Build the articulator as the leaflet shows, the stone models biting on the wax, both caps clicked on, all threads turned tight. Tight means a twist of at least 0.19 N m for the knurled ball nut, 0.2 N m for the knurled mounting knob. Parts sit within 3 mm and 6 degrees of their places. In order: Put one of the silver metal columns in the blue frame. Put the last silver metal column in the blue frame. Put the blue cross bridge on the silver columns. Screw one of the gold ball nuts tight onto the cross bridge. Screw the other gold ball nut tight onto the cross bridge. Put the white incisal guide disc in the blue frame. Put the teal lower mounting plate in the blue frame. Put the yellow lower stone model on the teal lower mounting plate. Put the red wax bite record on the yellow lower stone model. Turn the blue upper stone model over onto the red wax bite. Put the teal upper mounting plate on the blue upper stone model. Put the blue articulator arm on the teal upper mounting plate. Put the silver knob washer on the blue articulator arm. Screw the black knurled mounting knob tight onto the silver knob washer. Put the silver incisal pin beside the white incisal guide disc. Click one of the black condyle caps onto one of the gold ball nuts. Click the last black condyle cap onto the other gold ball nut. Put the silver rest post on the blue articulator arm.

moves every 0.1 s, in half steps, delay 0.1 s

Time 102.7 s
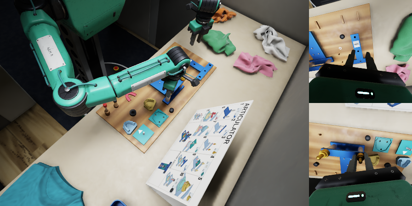C561 R529682362500600500452499413024e444633323 L564670432501600500587499549033e572615525

R498502501500610500500
R498502501500612500500e501506502
R498502501500612500500
R498502501500610500500
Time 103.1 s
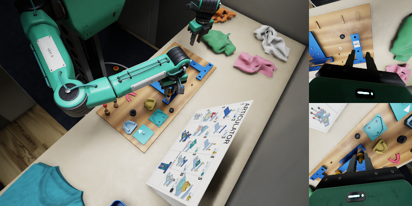C561 R529682362500600499403499476024e444634324 L564670432501600500587499549033e572615525

R498502501502612499500
R498502501502612499500e501506502
R498502501500612500500
R498502501500610500500
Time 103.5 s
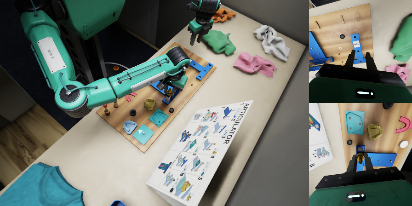C561 R529682362499600500417500555024e444636324 L564670432501600500587499549033e572615525

R498502501500610500500
R498502501500610500500e503508503
R498502501502610499500
R498502501500610500500
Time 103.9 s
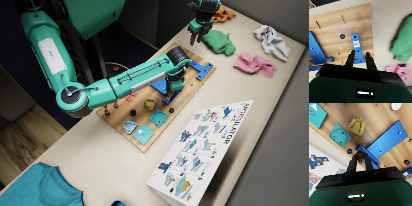C561 R529682362499600500483500599024e445638324 L564670432501600500587499549033e572615525

R498502501500612500500
R500502500500612500500e503508503
R500502500499610498500
R500502500499610498500
